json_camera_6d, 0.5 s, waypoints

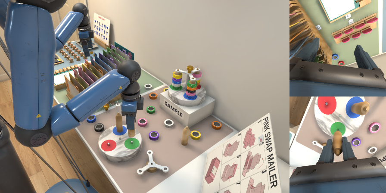R -51 101 829, -1 81 58, 9 -58 81, 26. L -324 -269 1266, 3 76 65, -4 -65 76, 94. Base. Camera 1573, 1 -81 -58
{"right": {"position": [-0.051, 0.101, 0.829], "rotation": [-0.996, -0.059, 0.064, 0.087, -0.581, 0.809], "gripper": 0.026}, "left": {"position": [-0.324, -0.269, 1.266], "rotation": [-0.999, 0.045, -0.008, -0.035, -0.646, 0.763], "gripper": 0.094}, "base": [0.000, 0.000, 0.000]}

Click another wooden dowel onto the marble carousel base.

{"right": {"position": [-0.051, 0.102, 0.828], "rotation": [-0.996, -0.062, 0.065, 0.089, -0.583, 0.808], "gripper": 0.015}, "left": {"position": [-0.324, -0.269, 1.264], "rotation": [-0.999, 0.045, -0.008, -0.035, -0.646, 0.762], "gripper": 0.094}, "base": [0.000, 0.000, 0.000]}
